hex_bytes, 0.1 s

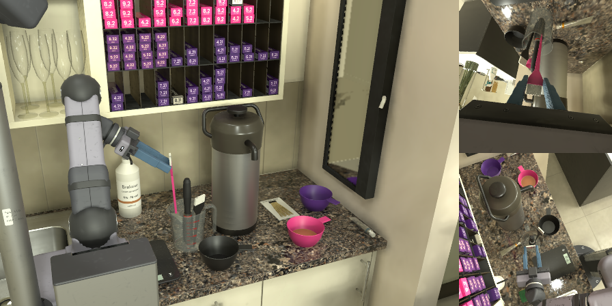R -186 615 1303, 82 56 9, -12 2 99, 41. Camera 909, 1 40 92, 100 -2 0

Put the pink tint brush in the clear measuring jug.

8CC80987C8047F180EC1B
